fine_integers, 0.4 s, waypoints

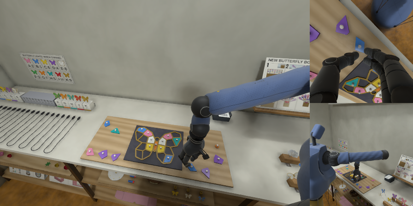R 467 -329 73, 1 0 -100, -16 99 0, 12, tips 0 -18 176, 15 16 177, -15 17 178. Head -17 38. Camera 138 -33 788, 75 -23 -62, -29 -96 0
46682,-32936,7326,-2513,31256,-6,1197,0,-1801,17648,1517,1617,17750,-1517,1675,17763,-2976,6679

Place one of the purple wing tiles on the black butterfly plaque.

40957,-40261,7281,-7821,30383,-147,1159,0,-1848,17601,1517,1630,17788,-1517,1602,17761,-2966,6684
